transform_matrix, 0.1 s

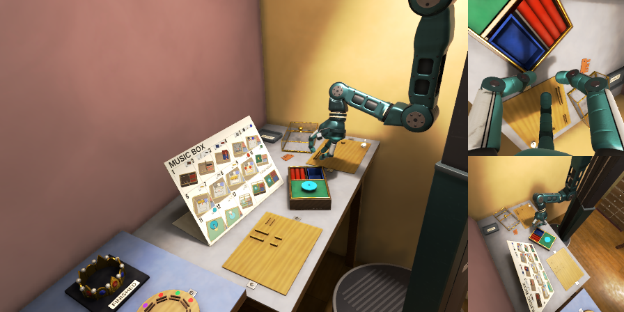R 346 125 106, 41 13 -91, 86 -39 33, 33, tips 0 -25 153, 22 13 152, -21 12 153. Base. Camera -433 956 734, 76 -44 -48, -54 -83 -10
matrix: 0.313 0.859 0.405 0.346 0.911 -0.392 0.127 0.125 0.268 0.329 -0.905 0.106; gripper: 0.033; thumb: 0.000 -0.025 0.153; index: 0.022 0.013 0.152; middle: -0.021 0.012 0.153
base: 0.000 0.000 0.000

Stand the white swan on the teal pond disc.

matrix: 0.058 0.864 0.500 0.363 0.985 -0.130 0.111 0.096 0.161 0.486 -0.859 0.107; gripper: 0.034; index: 0.022 0.013 0.153; middle: -0.022 0.012 0.153
